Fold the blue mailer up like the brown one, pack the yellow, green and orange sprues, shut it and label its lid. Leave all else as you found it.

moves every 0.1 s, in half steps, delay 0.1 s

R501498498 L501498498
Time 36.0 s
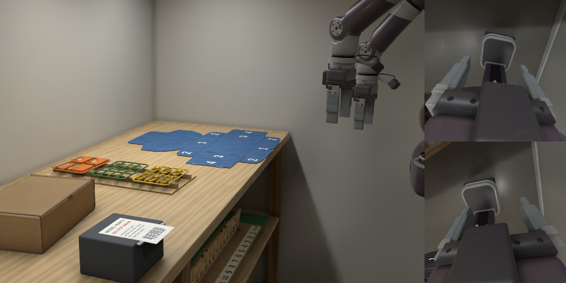C513 R621577643500600500551500586094e661472613 L585560578500600501551499586094e622469530

B502499501
B508495503
B516489506
B525484509
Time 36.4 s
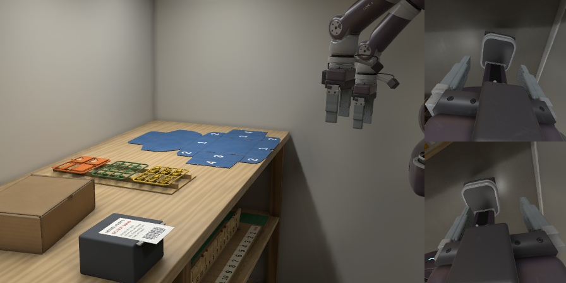C513 R620577644500600501551500586094e660472615 L584560578500600501551499586094e622469531

B532479512
B539475514
B545470516
B551467518
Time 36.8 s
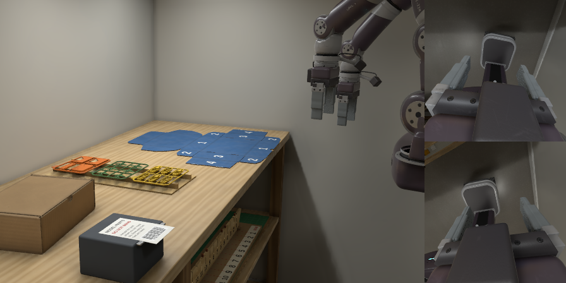C513 R607577660500600500547500588094e648472633 L574560593500600501547499588094e613469547

B555465520
B558463522
B561462522
L500500500 B561461522
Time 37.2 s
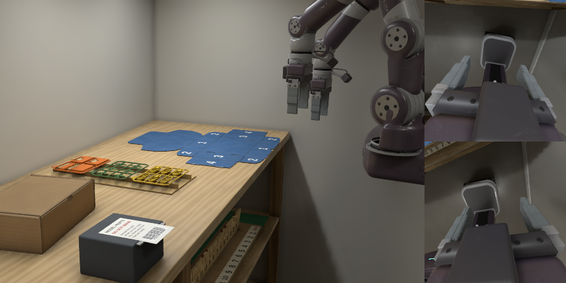C513 R587577681500600500541500591094e630472656 L558560612500600501541499591094e601469569

B561462522
B559462522
B556464521
B552467519
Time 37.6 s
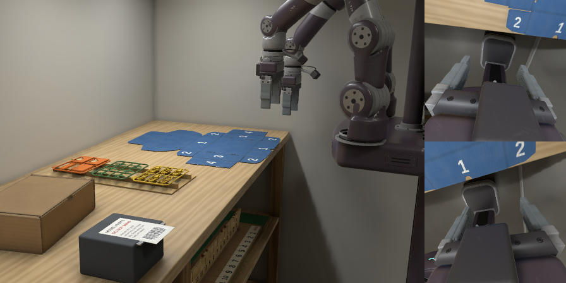C513 R568577700500600500536500593094e614472674 L543560630500600501536499593094e590469586

B547470517
B541473515
B534477513
B527483510
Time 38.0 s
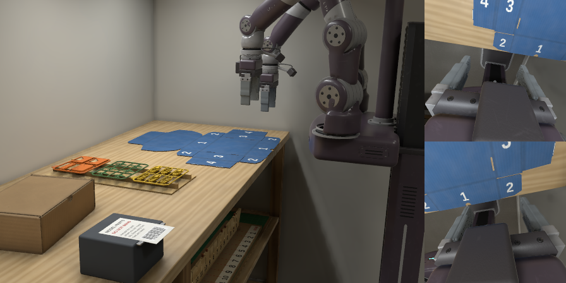C513 R549577716500600500531500595094e595472695 L528560645500600501531499595094e575469606

B519488507
B511493504
hold
hold
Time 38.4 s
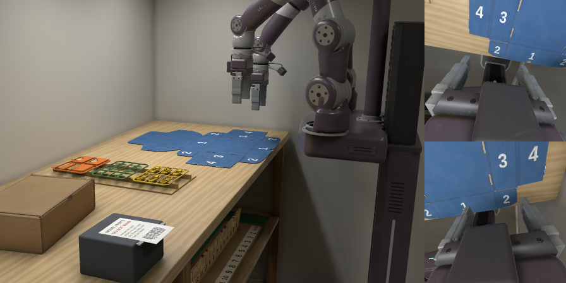C513 R544577720500600500530500595094e590472700 L524560648500600501530499595094e572469610

hold
hold
hold
hold
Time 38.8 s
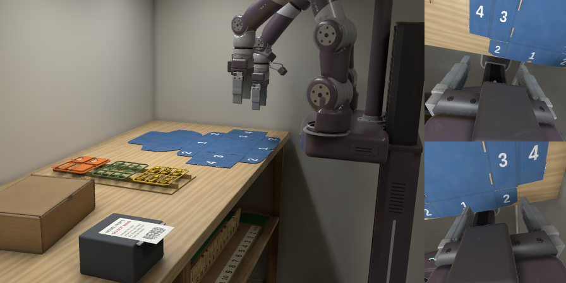C513 R544577720500600500530500595094e590472700 L524560648500600501530499595094e571469610

hold
hold
R478512522500500500481 L468524497500500500481
R450526547500500500462 L432552497500500500462
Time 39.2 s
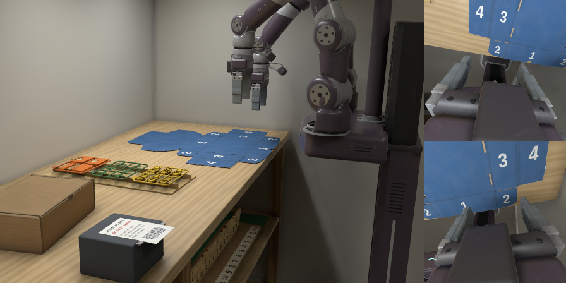C513 R543578721500600500530500595077e587473701 L522562648499600501530499595089e569470611

R434534561 L411566500
R433532563500500500482 L409566499500500500479
R438530561 L412566497
R439530559502500501481 L415564496499500502481
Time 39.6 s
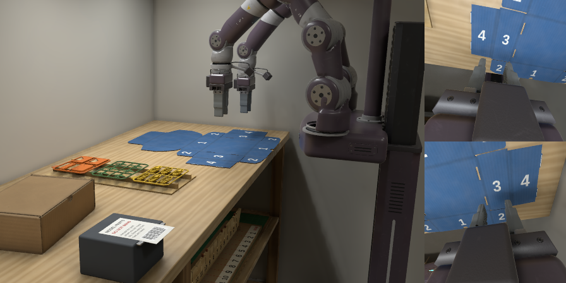C513 R529585734501600499530501595038e574481711 L503575648501600501530499595037e552478619

R439532559 L415564496
R438532561501500503481 L414564497499500502482
R438532561 L412566497
R442530558 L419562496
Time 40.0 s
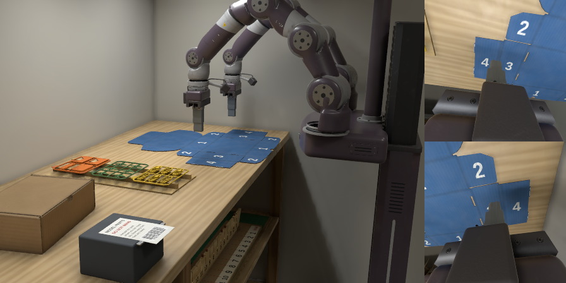C513 R516592746500600499530501595000e563492719 L485589648501600500530500595000e535490624

R463518535 L448538497
R487504513
L499498497
R503496499502500501500
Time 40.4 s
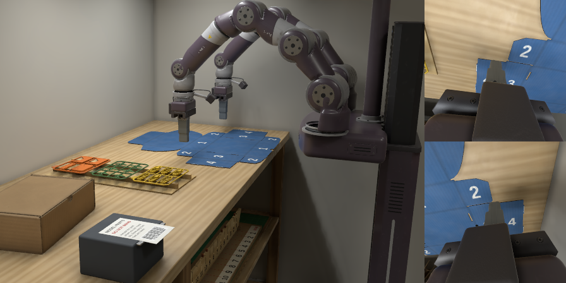C513 R511594751500600499530501595000e559496722 L479594647500600500530500595000e529495624

hold
L500500500
R501498498
hold
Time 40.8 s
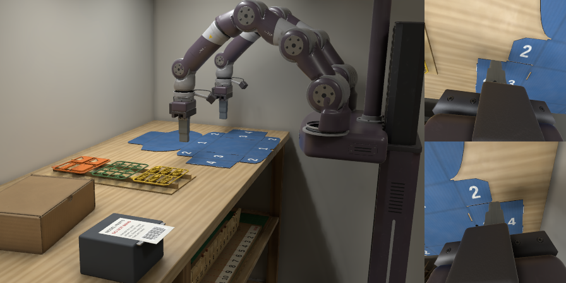C513 R511594751500600500530500595000e559497722 L479594647500600500530500595000e529495625

L504496497
L504496497
hold
hold
hold
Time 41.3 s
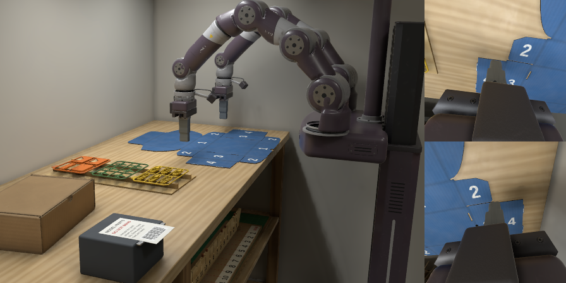C513 R511594751500600500530500595000e559497722 L479594647500600500530500595000e530495624

R503486499e497490501 L503488499e497490501
R503470499e497474501 L503472499e497474501
R501458498e497462501 L501458498e497462501
R501460498e497462501 L501458498e497462501
R501468498e497472501 L501468498e497472501
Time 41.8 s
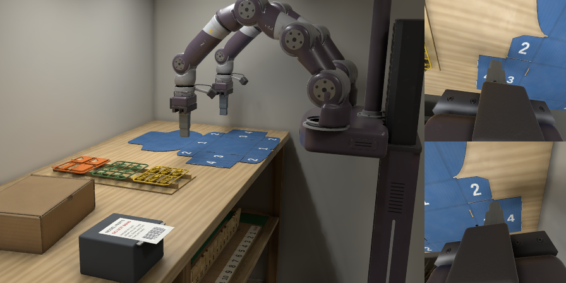C513 R511589751500600500530500595000e559492722 L479589647500600500530500595000e530490624

hold
hold
hold
hold
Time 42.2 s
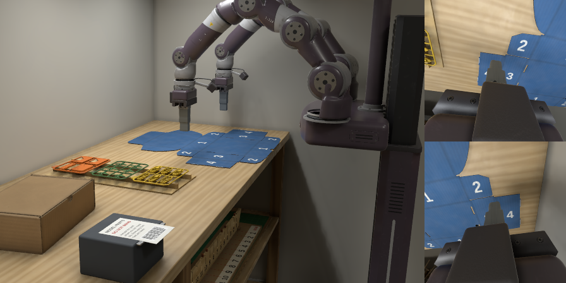C513 R511585751500600500530500595000e559488722 L479585647500600500530500595000e530486624

hold
R496542512 L496544509
R491584522 L488588521
R489596521 L485598521
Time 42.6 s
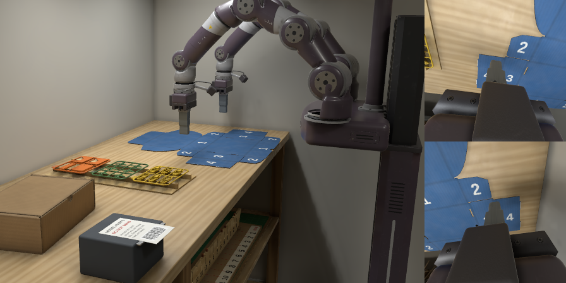C513 R510593753500600500530500595000e556494725 L478594649500600500530500595000e526492627

R491578513502500501500 L489580517502500501500
R498558504 L500560509
R501544494 L504544504
R500524487 L505526507
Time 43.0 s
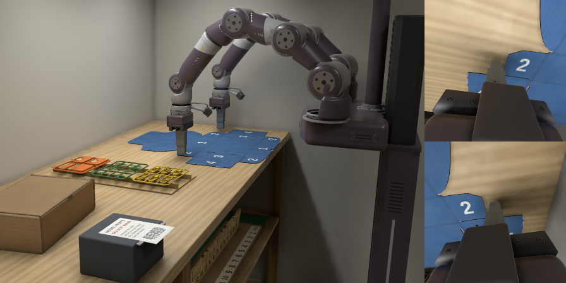C513 R509607755500600500530500595000e552503728 L476608652500600500530500595000e521502630

R497508483 L504510513
R495498482 L505500516
R497498483 L506496514
R499498488 L504496509
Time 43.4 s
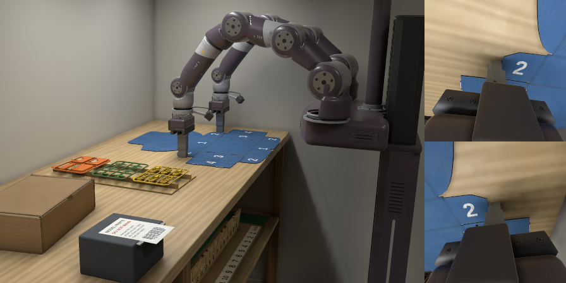C513 R508609752500600501530499595000e551503726 L477609655500600500530500595000e521503632

L503498504
hold
hold
R499492493 L503492504
R499484493 L502484505
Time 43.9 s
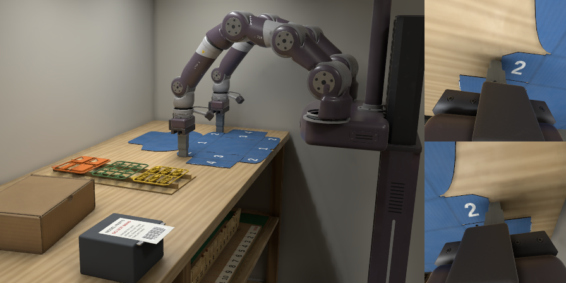C513 R508609752500600501530499595000e551503726 L477609655500600500530500595000e521503632

R498472490 L503470508
R497462487 L505460512
R495454479 L509454518
R495456478 L507456521
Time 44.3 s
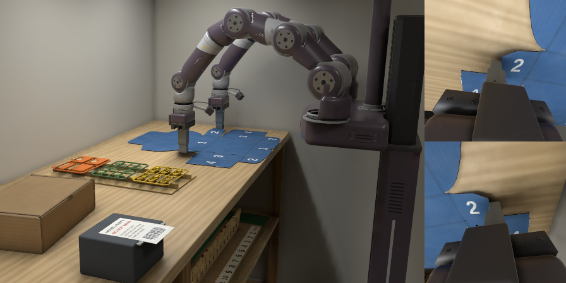C513 R507603751500600501530499595000e552498724 L478603656500600500530501595000e524498632

R499486488 L503486508
R505522507 L496522489
R506540519 L495540478
R509540518 L495538479
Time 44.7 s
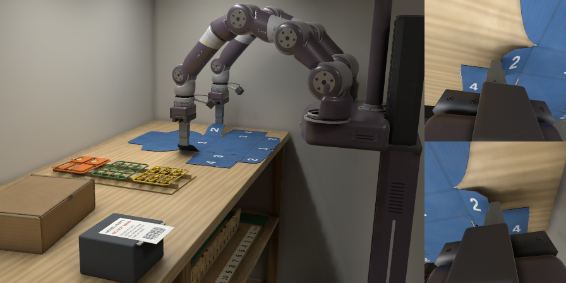C513 R507602751500600501530499595000e552500725 L477602656500600500530500595000e523499632

R506530510 L498530486
R504522502 L503522495
R499510493 L505512503
R498498486 L506500510
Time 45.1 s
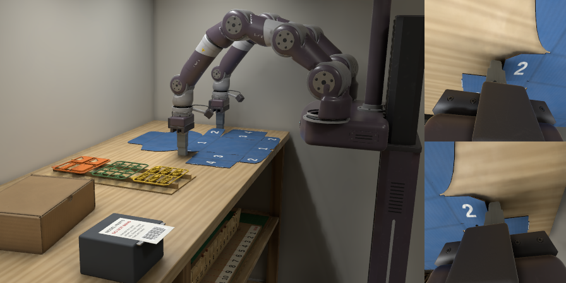C513 R508608753500600500530500595000e551503727 L477608654500600500530500595000e521502632

R497480483502500505500 L504480513502500505500
R495464482503500508500 L504464511503500508500
R487464467501500507500 L496464498503500508500
R475472452500500504500 L485472481502500505500
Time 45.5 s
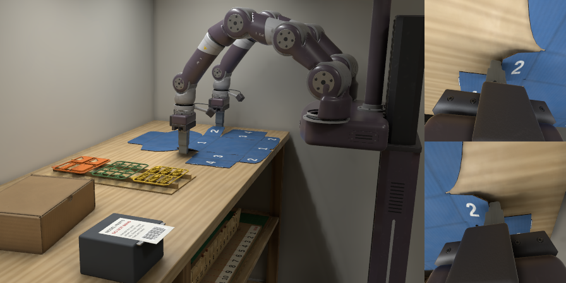C513 R507604750496600502530499595000e552498723 L478604657497600501530500595000e524498632

R460482433500500504500 L467482459503500504500
R450488421502500505500 L457486443503500504500
R454490426 L461490445502500505500
R466488438500500504500 L474488462
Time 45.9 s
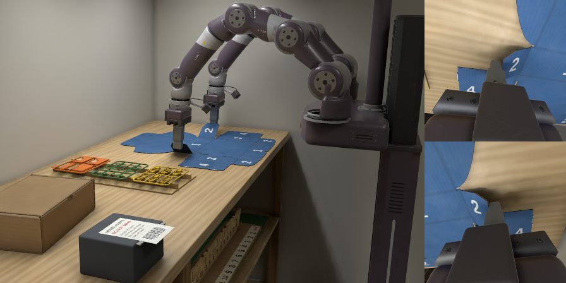C513 R498600737493600503530499595000e549496715 L470600648493600503530499595000e522497625

R478478446501500507500 L493476501501500507500
R482470446500500509500 L510466534503500508500
R484476443496498509500 L518474554507500504500
R482486442490498506500 L520486559512500499500
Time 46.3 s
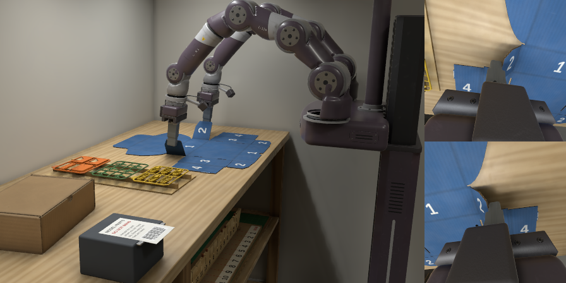C513 R493595726489599503530500595000e550493708 L470596649489599504530499595000e525493626

R484500443487498504500 L519500556513502496500
R484508447487498504500 L519508552513502496500
R486518451 L517518546
R488524456496500500500 L516524544
